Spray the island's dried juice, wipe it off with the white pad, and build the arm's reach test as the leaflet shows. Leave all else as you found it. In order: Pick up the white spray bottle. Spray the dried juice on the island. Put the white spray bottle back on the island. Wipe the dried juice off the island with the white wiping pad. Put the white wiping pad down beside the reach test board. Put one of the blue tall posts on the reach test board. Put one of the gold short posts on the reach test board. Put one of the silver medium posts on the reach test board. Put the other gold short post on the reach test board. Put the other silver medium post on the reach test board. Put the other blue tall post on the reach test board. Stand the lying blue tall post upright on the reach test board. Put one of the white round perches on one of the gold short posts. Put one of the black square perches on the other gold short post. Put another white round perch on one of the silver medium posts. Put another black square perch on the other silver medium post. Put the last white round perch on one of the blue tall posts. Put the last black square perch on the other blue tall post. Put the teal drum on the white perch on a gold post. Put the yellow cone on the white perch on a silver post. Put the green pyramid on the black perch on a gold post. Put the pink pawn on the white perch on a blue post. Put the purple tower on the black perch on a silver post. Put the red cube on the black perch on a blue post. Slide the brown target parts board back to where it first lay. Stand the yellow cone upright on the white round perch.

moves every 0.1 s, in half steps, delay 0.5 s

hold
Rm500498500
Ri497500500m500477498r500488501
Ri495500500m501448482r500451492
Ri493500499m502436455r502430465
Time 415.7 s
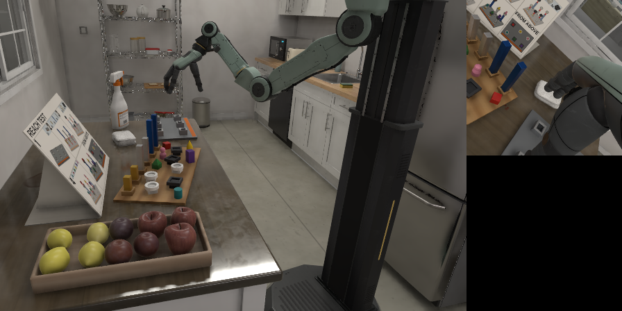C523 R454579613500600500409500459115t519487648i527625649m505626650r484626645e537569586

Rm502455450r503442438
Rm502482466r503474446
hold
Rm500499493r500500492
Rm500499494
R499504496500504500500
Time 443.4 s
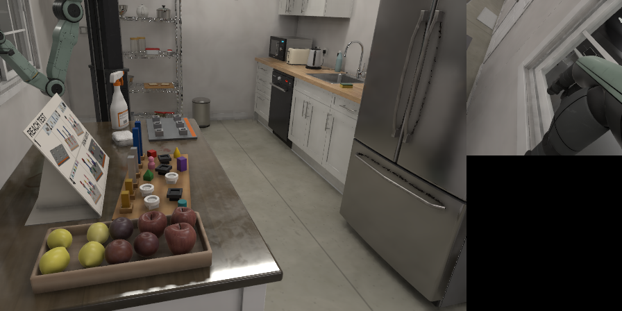C523 R227585613486595473494472404081t519487647i520623649m508552590r486548580e267604703

B507500505
hold
hold
hold
hold
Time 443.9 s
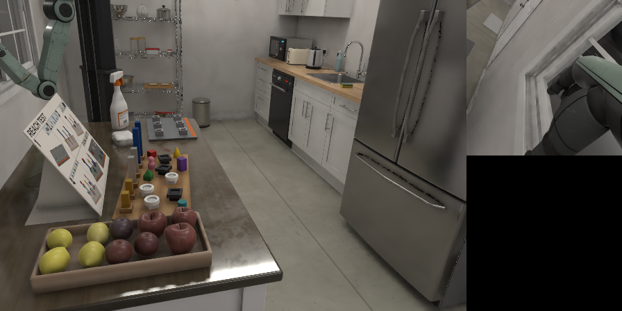C523 R227585601488595472498471404081t519487647i520623649m508552590r487548580e262604692

hold
hold
hold
R500500500
hold
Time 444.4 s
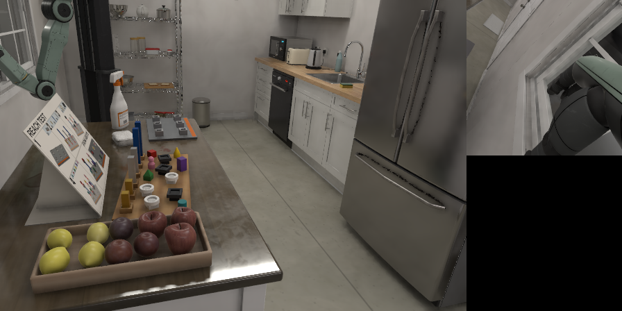C523 R226585600488595472499471404081t519487647i520623649m508552590r487548580e261604691

hold
E503500
E517500
E539499
E567498
E594497
E618497
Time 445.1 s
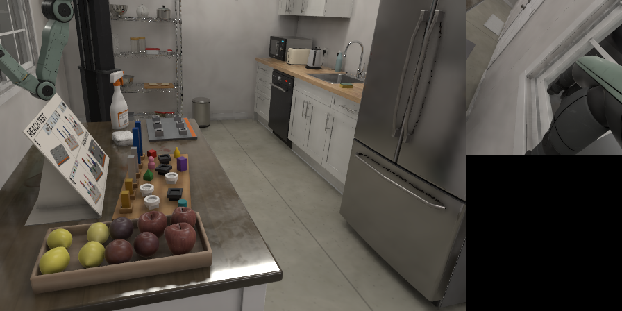C523 R227585599488595472499471404081t519487647i520623649m508552590r487548580e262604691

E639496
E654496
E664495
E668495
E666495
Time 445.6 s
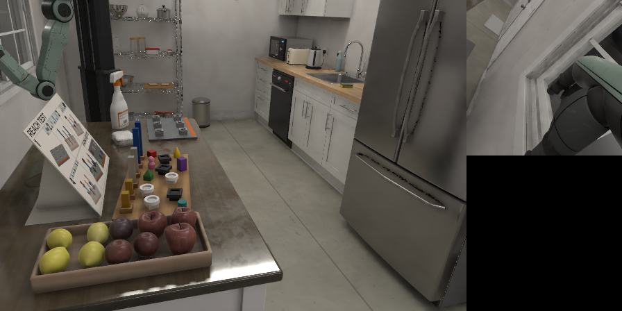C523 R227585599488595472499471404081t519487647i520623649m508552590r487548580e261604691

E658496
E644496
E624497
E601497
E574498
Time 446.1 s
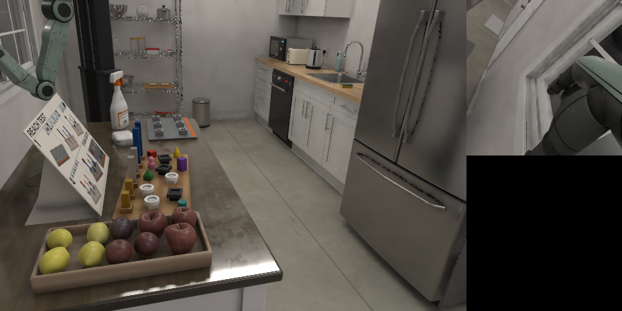C523 R227585599488595472499471404081t519487647i520623649m508552590r486548580e261604691

E545499
hold
hold
hold
hold
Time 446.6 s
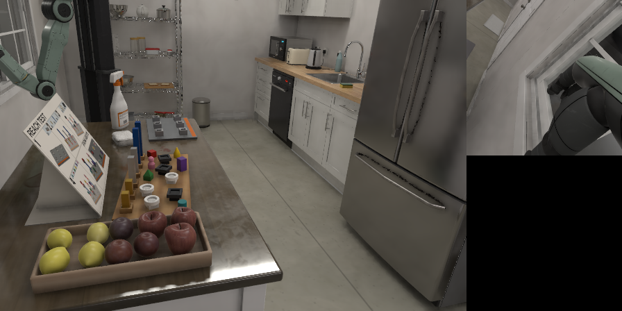C523 R227585599488595472499471404081t519487647i520623649m508552590r487548580e261604691

hold
hold
hold
Rm500500503
Ri503502500m499503520r500499511
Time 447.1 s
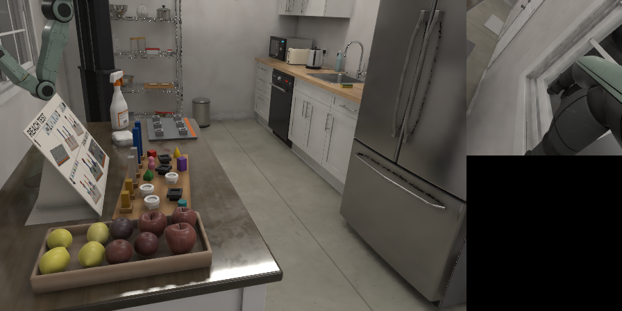C523 R227585599488595472499471404081t519487647i520623649m508552590r487548580e261604691

Ri505502500m498526547r499506538
Ri506502500m498552552r497545561
Rm499562536r499577549
Ri502500500m500543512r498568522
Rm500524501r498527503
Rm500511499r499510499
R501500499t500501500i500496501m500499500r500501499
R518500490504498496500t500504501i500493501m500492500r500498499
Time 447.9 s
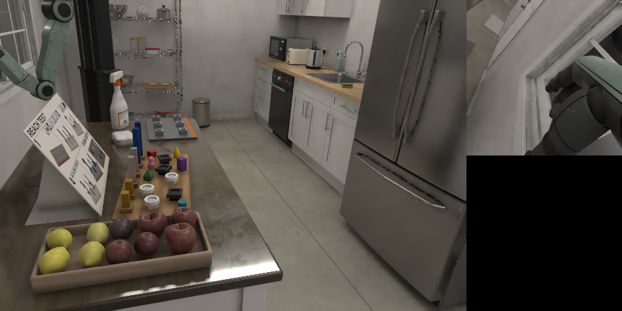C523 R227585599488595472499471404101t520487647i526625649m506589645r487572636e261604691

R538500476508494490500t500507501i500490501m500488500r500492499
R562500461511488485500t500509501i500490500m500489500r500491500
R583500455515484478500t500511500i500490500m500489500r500490500
R593500457518482475500t500511500i500490500m500489500r500490500
R594500461520482474500t500511500i500490500m500495500r500489500
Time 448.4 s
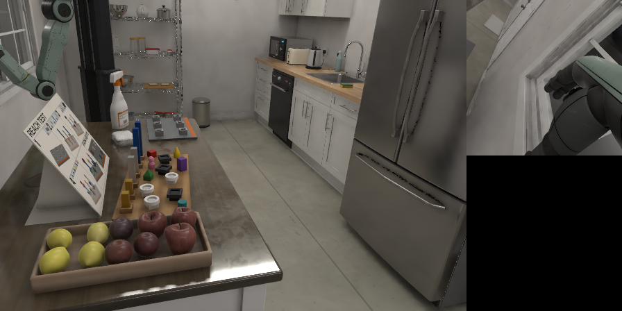C523 R228585599488595472499472404115t520488648i527623650m506621650r484623646e262604690

R592500468520482474500t500510500i500496500m500495500r500495500
R591500475520482474500t500504500i500496500m500496500r500495500
R587500480518482473500t500504500i500497500r500496500
R586502485518482473500t500501500i501500500m499500500
R585504490518482473500t500510500i500496500m500497500
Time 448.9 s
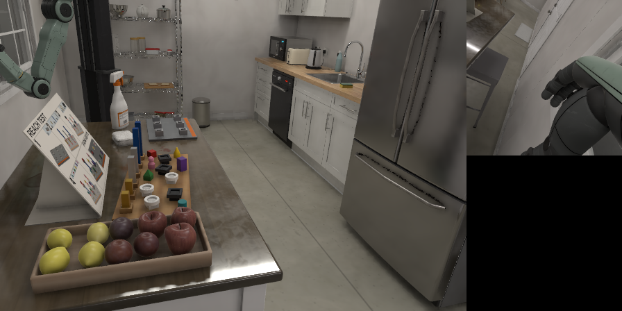C523 R249586589509599486508485401082t520503649i527605650m506603650r484607645e261599679

R584504494518482473500t500501500i500499500m500499500
R582504501518482473500t500503500i500498500m500499500
R579504507518482473500t500498500m500501500
R577504511518482473500
R577506514520482474500
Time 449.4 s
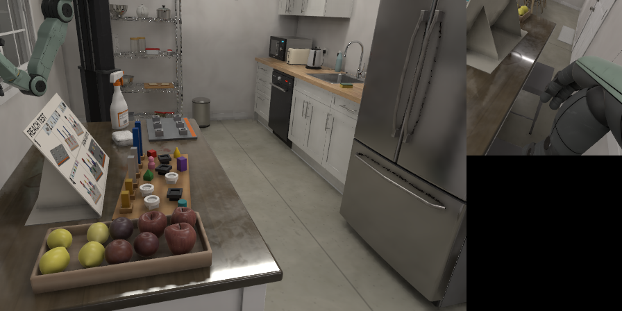C523 R275586583533594509524500403069t520511649i527600650m505599650r484599645e264593666

R577506520520482474500
R577506525518482473500
R573508531518482473500
R572508535521482473500
R570508539521484473500
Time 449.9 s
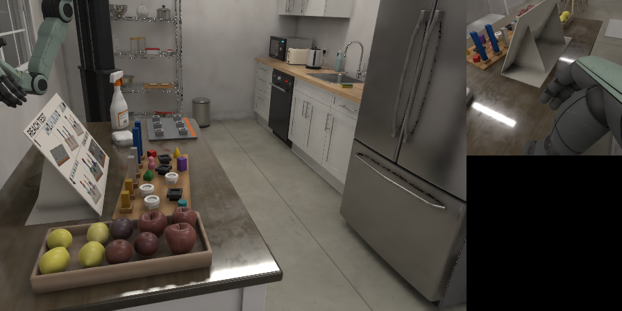C523 R299586586552579533542510410065t520514649i527598650m505598650r484599645e268591661

R571508543520484474500
R571508549520482474500
R568510554518482473500
R568508560518484473500
R566508567521484473500
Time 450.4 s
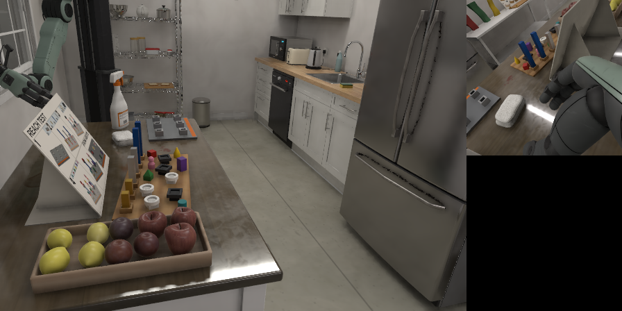C523 R320587595560556557561513422065t520514649i527598650m505598650r484599645e274592661

R566510573523482474500
R567510580520482474500
R562508587518484475500
R556508589517486480500
R544506576512490486500
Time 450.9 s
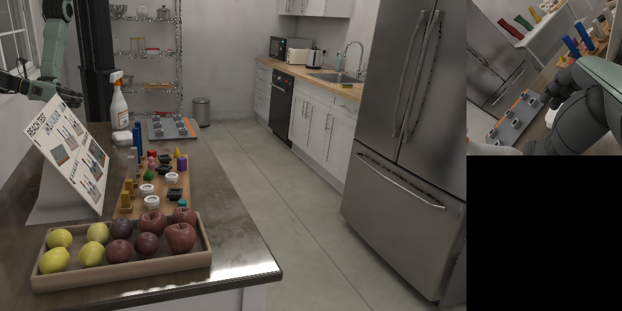C523 R340588611560529575576509436065t520514649i527598650m505598650r484599645e281596668

R531502555506496492500
R514500530
R504502510
R500500500
hold
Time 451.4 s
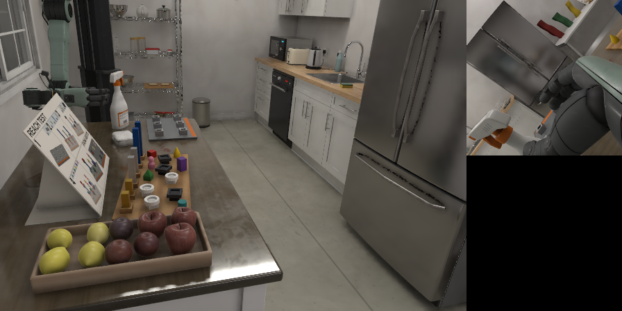C523 R357590634550503587587501450065t520514649i527598650m505598650r484599645e288603682

R501500501t500501500i500499500m500499500r500499500
R508500515t500503500r500498500
R515500529t500501500r500499500
R525500545500502500500
R532500557m500499500
R535500563501502501500
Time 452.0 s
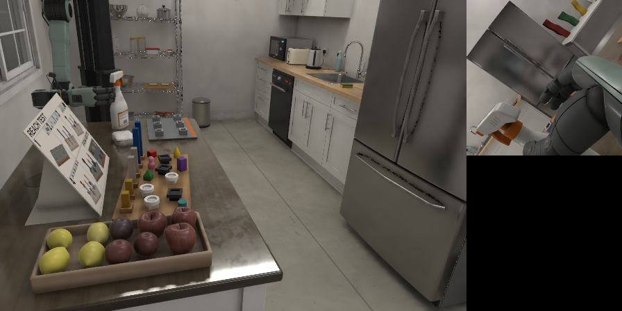C523 R360590640549500587587500451065t520514649i527598650m505598650r484599645e288605688

R534500558
R530500554
R529500550
R526500547
R523500544
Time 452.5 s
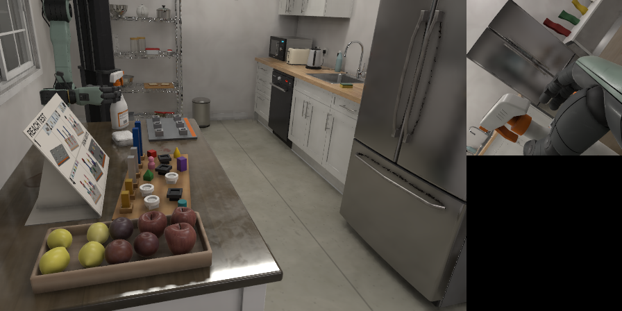C523 R366590649550500587587500450063t520516649i527597650m505597650r484598645e289608696

R521500538
R517500531
R510500518
R504500507
hold
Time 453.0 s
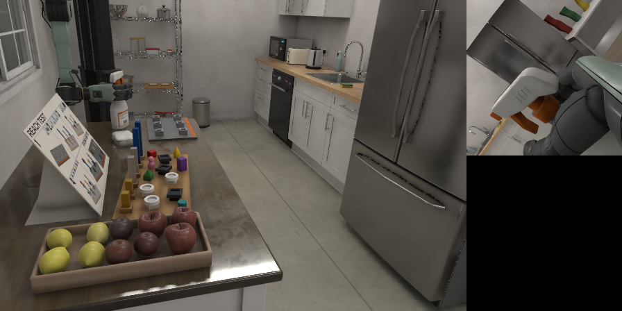C523 R374590664550500586586501450063t520515649i527597650m505597650r484598645e287610708

hold
Ri500491500m500492500r500491500
Ri502494501m498494502r497494502
Ri502488499m499488497r497488498
Ri503488498m501488497r499488498
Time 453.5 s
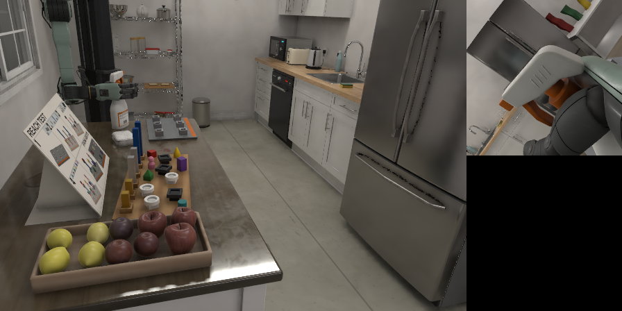C523 R378590671550500586586501450063t520515649i527597650m505597650r484598645e286610712

Ri502488498m502488497r500488497
Ri500488497m501489496r501489497
Ri499488497m500489496r501489496
Ri498489496m500489495r502489496
Ri499489496m500490495r502490495
Ri499489495m501490494r502490495
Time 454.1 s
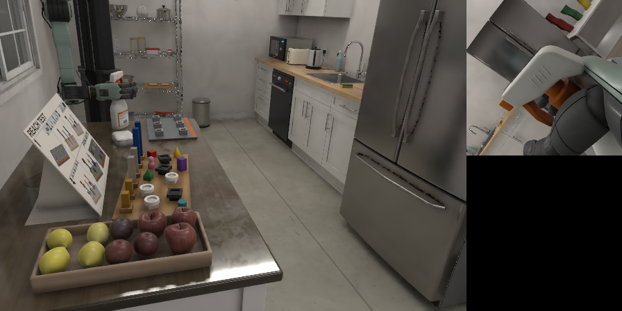C523 R378590671550500586586501450049t520515649i530584650m505584648r481584644e286610712

Ri499489495m501490494r501490494
Ri498490494m500491493r501490494
Ri498490494m500491493r501491494
Ri499490494m500491493r501491493
Ri499491493m501492492r501492493
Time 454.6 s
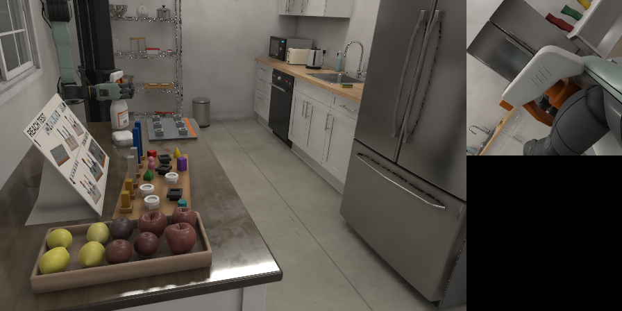C523 R378590671550500586586501450031t520515649i529565644m506566642r484567638e286610712

Ri500492493m500492492r501492493
Ri499495495m500493492r501492492
Ri499496496m500493492r501493492
Ri499498496m500494491r501493492
Rm500494491r501494492
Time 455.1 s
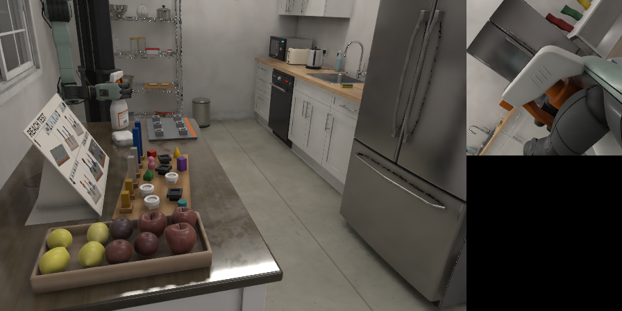C523 R378590671550500586586501450015t520515649i526548635m507551631r486551628e286610712

Ri500499497m500495491r501494491
Ri500499497m500495491r501495491
Ri500499497m500497493r501495491
Rm500499495r501496491
Rm500500496r500497492
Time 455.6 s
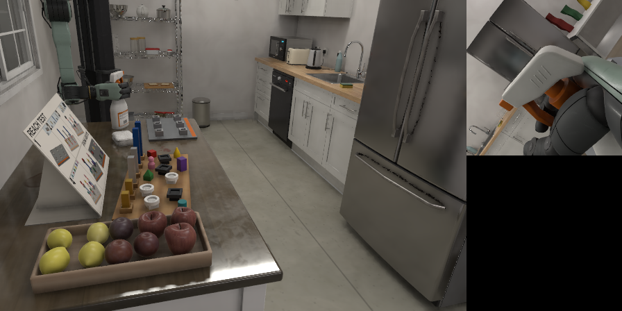C523 R378590671550500586586501450004t520515649i525539626m507539617r487539616e286610712

Ri501500498m500504500r499503499
Ri500499497m500501497r500500496
Rm500500496r500500495
Rm500499495r500499494
Rm500501496r500500496
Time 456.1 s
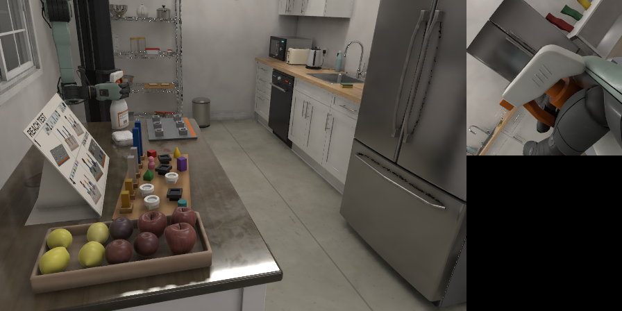C523 R378590671550500586586501450001t520515649i525538623m507532604r489530601e286610713

Rm500501496r500501496
Rm500501497
R499500499501500499500m500501497r500501497
Rm500502497r500501497
Rm500502497r500502497
